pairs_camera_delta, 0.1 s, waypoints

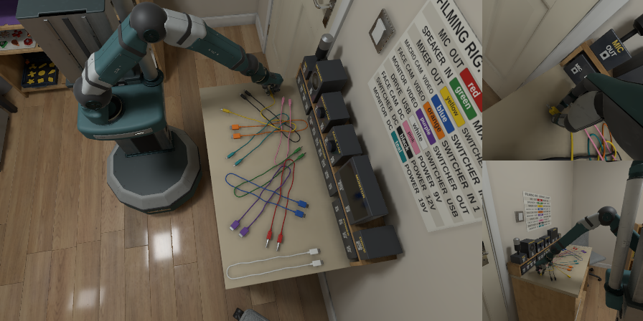R 126 -288 1180, -1 44 90, 95 -27 14, 0, tips 15 38 124, 17 59 126, 6 45 63. Base. Camera 996, 4 -38 -92

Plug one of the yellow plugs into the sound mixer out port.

position x=+1 y=+0 z=+2 rotation rx=+14.5 ry=+6.5 rz=+20.0 grip=+1 thumb thumb_x=+2 thumb_y=+9 thumb_z=-3 index index_x=+0 index_y=-12 index_z=-4 middle middle_x=+0 middle_y=-1 middle_z=+0 | base forward=+0 left=+0 turn_left=+0.0
